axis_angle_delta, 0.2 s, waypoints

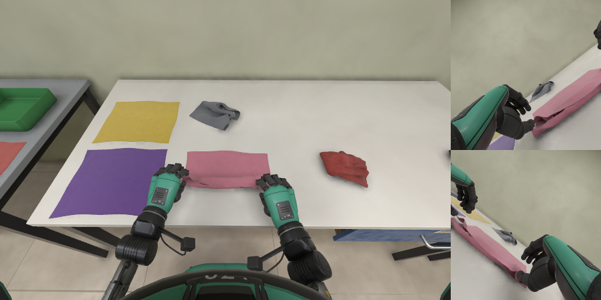R 346 -105 857, 69 15 -71, 70 15 70, 22, tips 15 28 124, 21 66 125, 4 66 125, -13 66 122, -28 68 109. L 382 127 856, 69 -15 -71, -69 14 -71, 17, tips 15 -31 125, 21 -63 125, 4 -63 125, -12 -63 122, -27 -65 109. Base. Head 0 49. Camera 104 0 1359, 61 0 -79, 0 -100 0

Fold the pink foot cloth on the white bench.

right position: 0.1 0.0 -0.5; gripper: 2.2; thumb: 0.0 0.0 0.0; index: 0.0 -0.1 0.0; middle: 0.0 0.0 -0.1; ring: 0.0 0.1 0.0; little: 0.0 0.0 0.0
left position: 0.1 -0.1 -0.3; rotation: 0.55 0.58 -0.61 0.2; gripper: 1.7; thumb: 0.0 0.0 0.0; index: 0.0 0.0 0.0; middle: 0.0 0.0 0.0; little: 0.0 0.0 0.0
base: 0.0 0.0 0.0
